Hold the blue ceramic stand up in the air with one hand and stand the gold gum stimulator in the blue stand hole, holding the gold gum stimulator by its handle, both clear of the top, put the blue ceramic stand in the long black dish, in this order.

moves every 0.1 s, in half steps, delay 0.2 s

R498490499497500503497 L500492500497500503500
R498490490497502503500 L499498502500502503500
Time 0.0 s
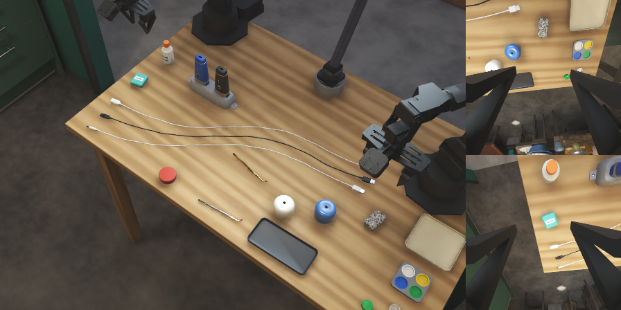C555 R428763556501600501568500427066 L588744407501600500568500427066

R495492475496506502500 L496508502504506501500
R495492451495514503500 L492518503507512501500
R496490422493524502494 L489526506511520502500
R502490391490534502500 L487534512517530504500
R508492362487544500500 L483542517522538508500
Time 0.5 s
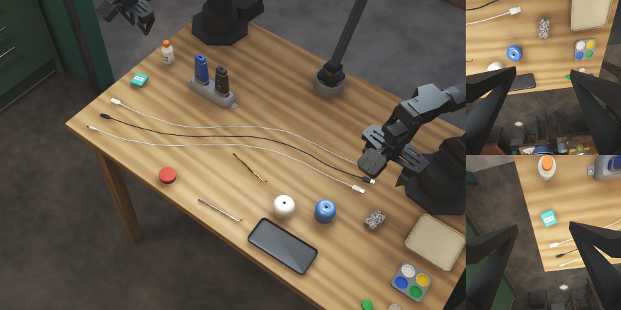C555 R428763551501600500563500423057 L587746407500600503564502424066

R521494341486550498500 L480548523527546515500
R535496332484554497494 L478552526530552521500
R549498328485554495500 L476554527532554525500
R559502331484554494500 L474554530532554527500
R570506336485552493500 L474552530531552532500
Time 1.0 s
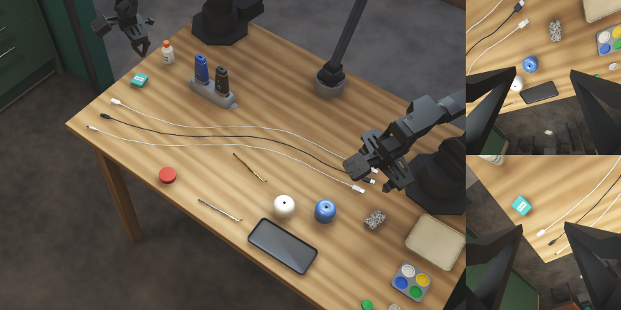C555 R431764527501600494536494407051 L584753411496598519539519410066

R582510344485552490494 L472550529530550536500
R594512349486550488500 L474546527529548543500
R604512352488550487500 L472544526526546546500
R615512358489548485500 L471542525525542551500
R622512368489548482495 L469540521522538554500
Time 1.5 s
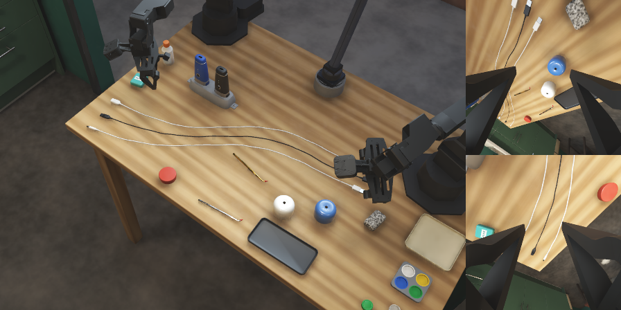C555 R445768498504599486498486401045 L579763417485590541498541409066

R633514380490548481500 L469538518518534558500
R640518391493546481500 L468536512514528563500
R649520399494546479500 L468534507510524564500
R654522408496544478494 L467534501506518566500
R660524419497544476500 L470536495499512568500
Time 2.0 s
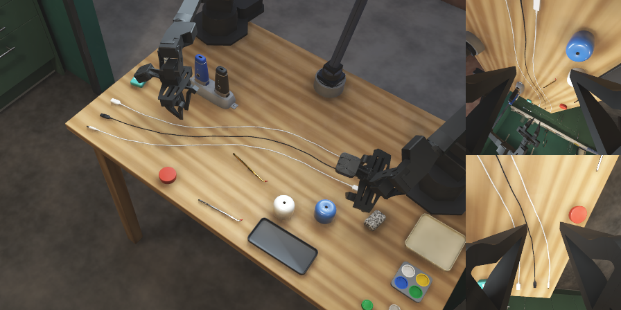C555 R468773474510598480462485409040 L574770421467575557457542420066

R662524429498544477500 L471538488494506569500
R660528440498542477500 L474546481490500563500
R654534451500538479500 L480554477487496555500
R631548465501530480500 L489562480489494541500
R599568480500522484500 L493566486
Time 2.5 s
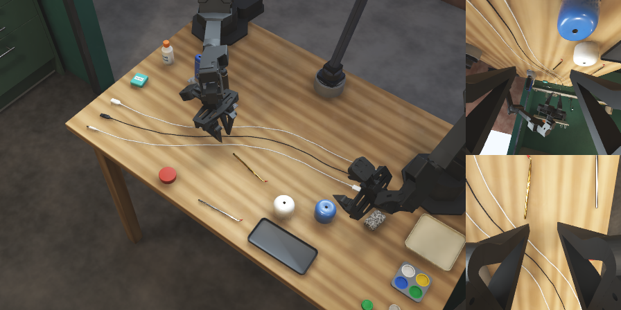C555 R498781461517596477434494425034 L568778420443556560435514425066

R564564490498514490500 L498560493
R535546496 L500546497
R517514499 L500530500502496501500
hold
R505474497491500498500
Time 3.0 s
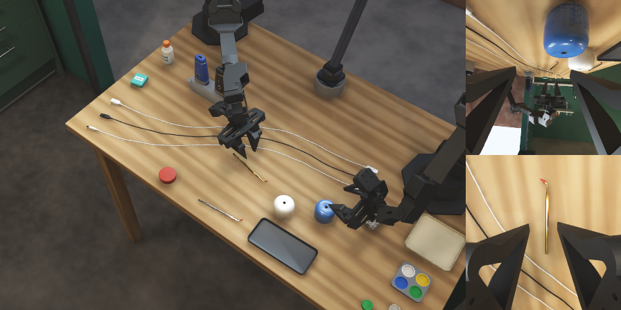C555 R513796458521595478425501434034 L567788418435551556435502424066

R507468495
R507462495491500498500
hold
hold
R504448490487502497500 L493500496500500503500
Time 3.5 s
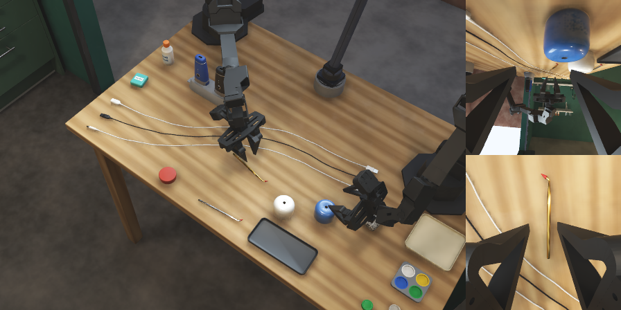C555 R513800458521595478424502435034 L567790418434550556436502423066

R499444483481506497500 L481498494500502506500
R497450479477508496500 L467498492503502508500
R496458478474508496500 L452500488505502512500
R497480482477508496500 L448508487507502514500
R499510489486504498500 L454522486
R501516493 L467534492
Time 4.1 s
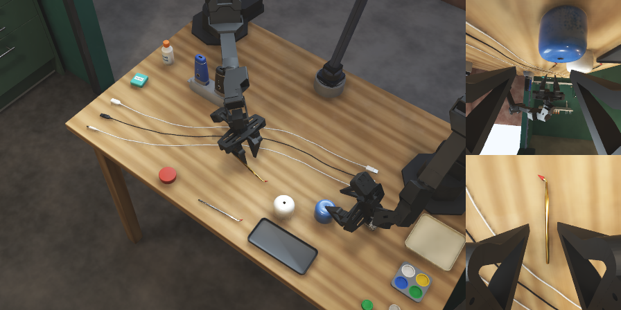C555 R513802457522594474423500437034 L564791417433548557435501424066

R504510493493500499500 L480542501503500503500
R505504494 L489542504
L492538503
L495528503
hold
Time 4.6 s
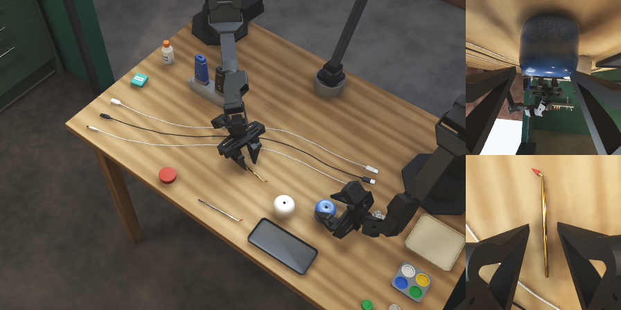C555 R513809456521593469421498438034 L559797417432544559435501424066

L496508502
hold
hold
R504496498 L499500502
R504500498
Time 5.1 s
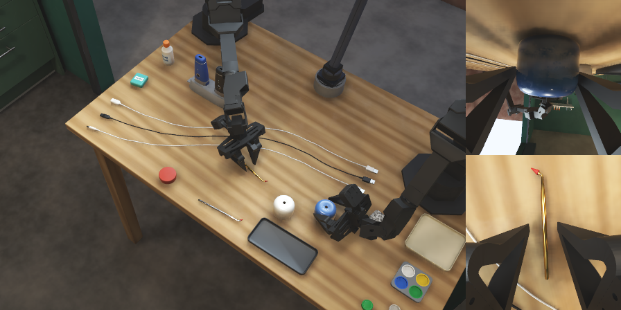C555 R513809456522593469421498439034 L559801417432544559435501424066

R504502498
hold
hold
R505462491493500499500 L499498502500498500460
R506434487490500499466 L499498502500498500460
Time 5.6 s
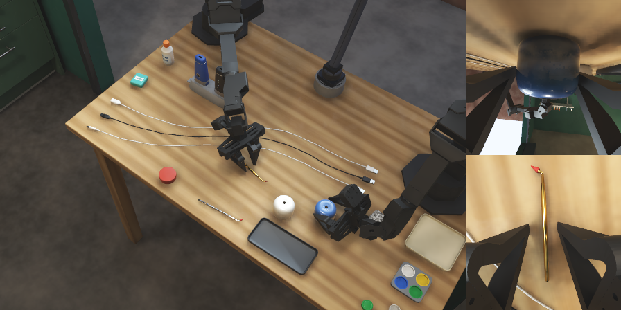C555 R513810456522593469421498438034 L559801417432544559435501424066

R506428487489500498500 L499498502500500500460
L499498502500500500490
L499498502500500500490
L499498502500500500490
hold
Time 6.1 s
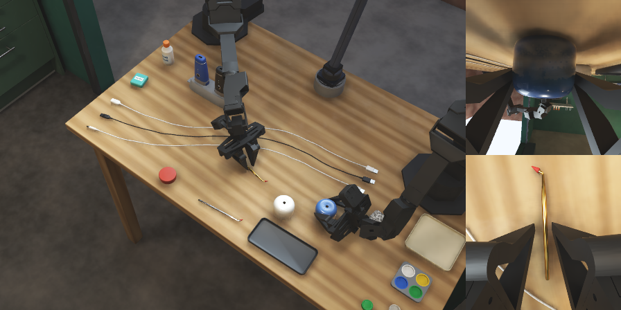C555 R513810456522593470421498438016 L558801417432544559435501424058

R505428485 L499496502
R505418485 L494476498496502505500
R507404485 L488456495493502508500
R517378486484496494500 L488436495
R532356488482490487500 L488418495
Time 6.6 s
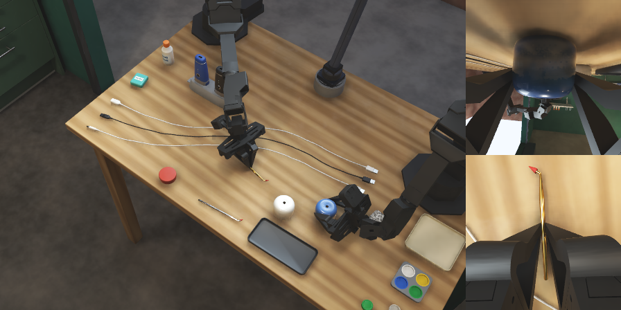C555 R513809457522593470421499438005 L558801417432544559435501424058

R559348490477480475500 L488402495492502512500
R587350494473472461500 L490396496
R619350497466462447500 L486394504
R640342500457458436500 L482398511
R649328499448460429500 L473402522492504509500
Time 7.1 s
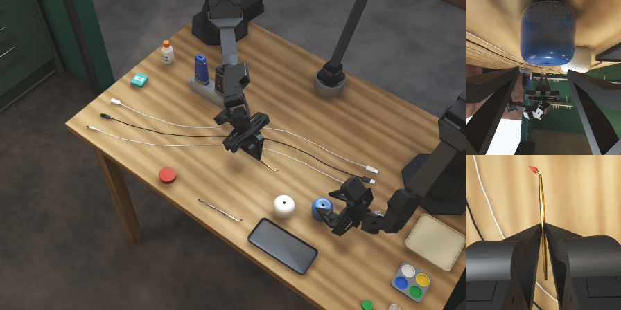C555 R521798457536588469428505431005 L558791417432544559435501424058

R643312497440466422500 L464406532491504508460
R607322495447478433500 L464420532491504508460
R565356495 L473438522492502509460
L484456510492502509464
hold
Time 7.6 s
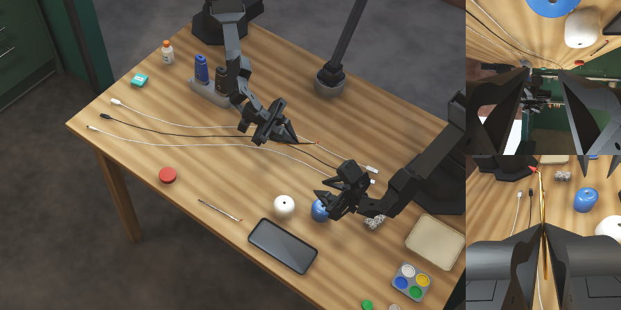C555 R546779456576554464452511413005 L554779422433544559434501425032

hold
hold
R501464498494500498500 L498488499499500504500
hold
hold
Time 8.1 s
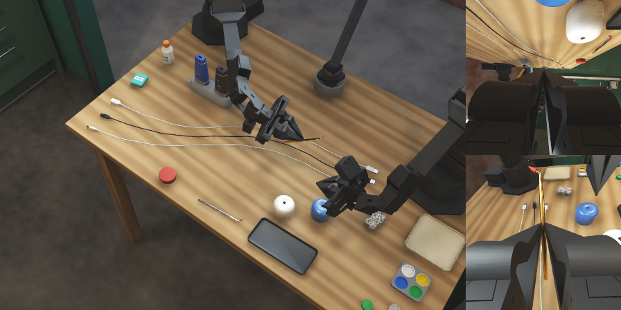C555 R548776456579549463452511413005 L553778423433544560433500425000

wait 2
R505458497491500495500 L504500495502500501510
R511448496487500491500 L512512489503500500533
R521430494479498482500 L521524479504498498500
R529410494474498472500 L529532470504498498540
R536382492463500460500 L531536461504496498540
R537356487455506451500 L533536459504496501539
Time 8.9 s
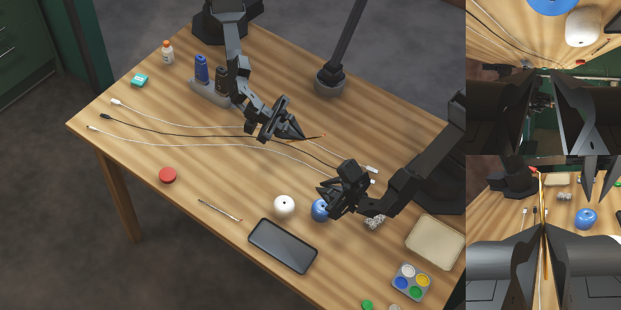C555 R549774455582544462454510412005 L555780421433544560433500425022

R527330481448516441500 L527530463
R511310475443524437500 L521520470502498501500
R487300473443534437500 L511512481
R467304471449542443500 L506504490
R453326472458544451500
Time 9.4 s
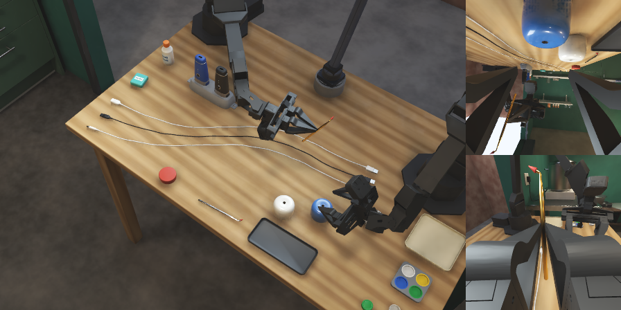C555 R554758451586505450450501414005 L560786414432543559435501424065

R447350478466542460500
R455376488475532471500
R467394498481524479500
R481408507
hold
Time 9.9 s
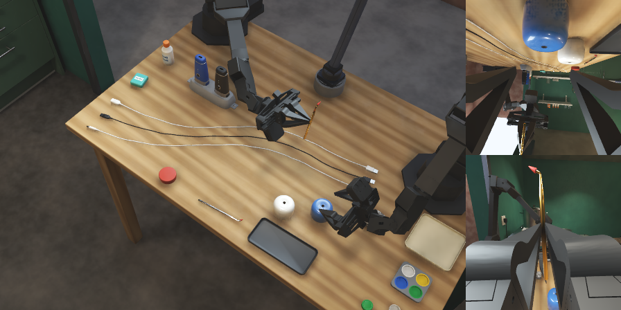C555 R546742443568473431429501430004 L560787413432543559435502424065

hold
R497422519
L498498499
L493508505
L487520512
L480534520499500502500
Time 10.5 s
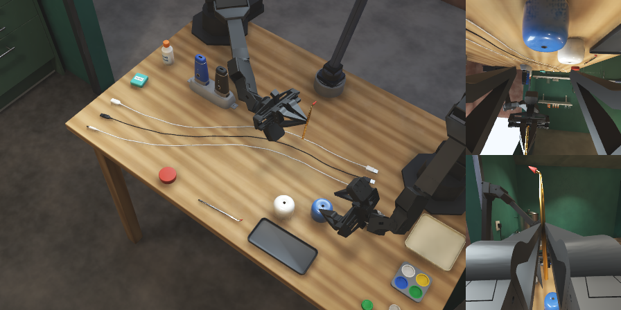C555 R545740442564471429426503433004 L560787413432543559435502424065

L479546524499500502500
L482554521
L487556518
L491552513
L494546510
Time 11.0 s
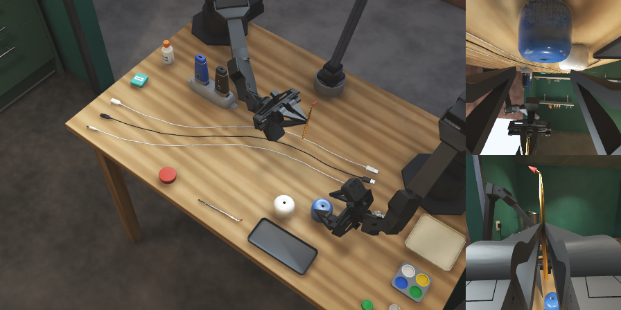C555 R545740442564471429426503433004 L558793416432543559434500424065

L496532507
hold
hold
hold
L500500503500500500460
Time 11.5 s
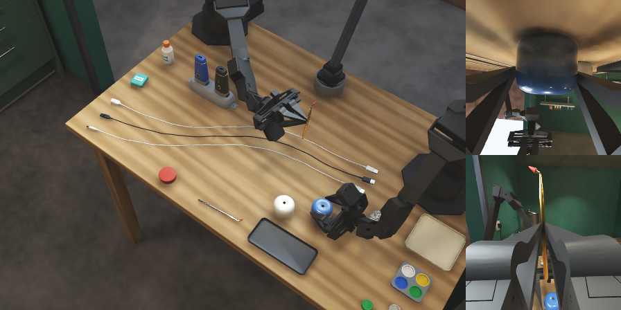C555 R545740442564471429426503433004 L556801418432543559435500424065

L500500503500500500460
L500500503500500500460
L500500503500500500490
L499496502499500502490
L496474502496502505490
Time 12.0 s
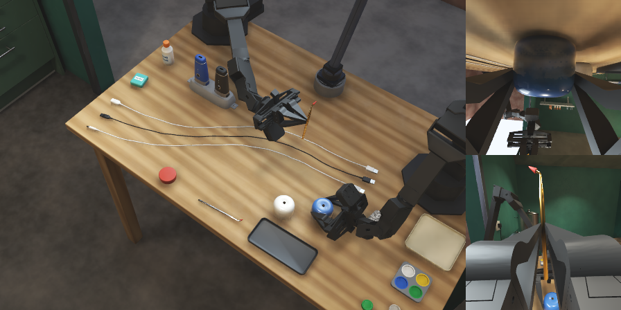C555 R545740442564471429426503433004 L556801417432543559435500424058

L493448499493502508500
L493420499
L491392498494502510500
L486378504
L478374513492504512500
L464376532
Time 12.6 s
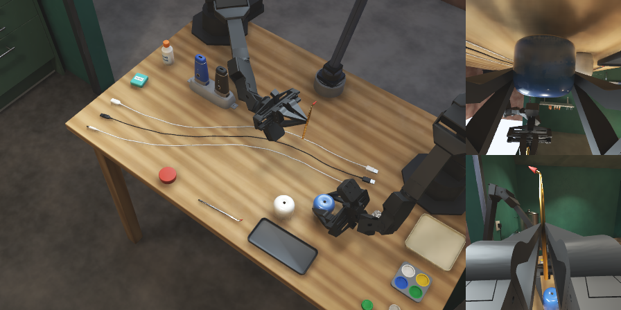C555 R545740442564471429426503433004 L557794418432544559435501424058

L450380549491506511500
L435388568492508512500
L428394578492508512500
L428402583494508513500
L432408579495508512500
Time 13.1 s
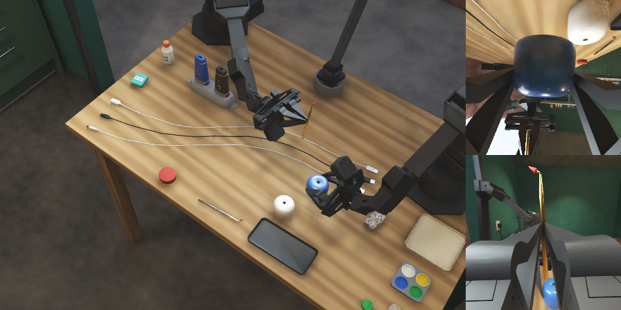C555 R545740442564471429426503433004 L549778427434544561432501427058

L444426565496506510500
L455446546496504507500
hold
L481464513
hold
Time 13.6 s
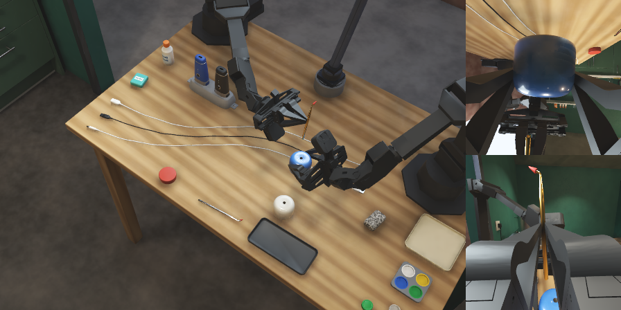C555 R545740442564471429426503433004 L540771439437544564429500430058

hold
R493448508487500494500
R488470495484500491500
R485488490481500489500
R483516483484500488500
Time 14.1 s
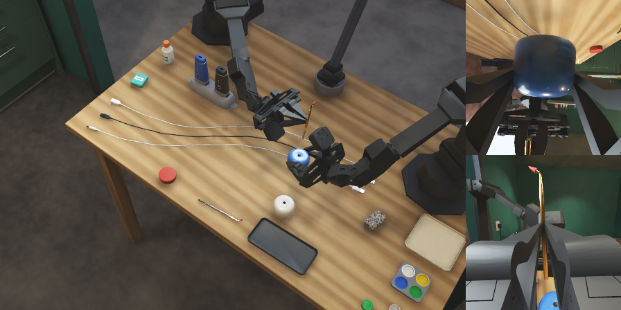C555 R545740442563470429426503433004 L539771439437545564429500430058

R485532484
R489532491492502493500
R493524496
R494512500
R496502502495500496500
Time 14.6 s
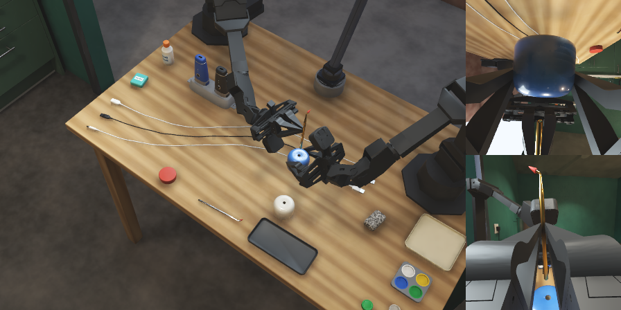C555 R543748440562463430426503433004 L539771439437545564429500430058

R497494503
hold
hold
R502486501
R506486500
R506492500 L493472499
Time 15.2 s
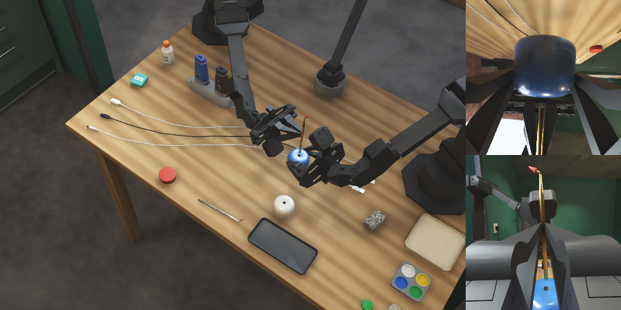C555 R543750440561462431426503433004 L539771439437545564429500430058

R507494501496498499500
R507502501496498499500
R504508501496498499500
R503508503
R503506503
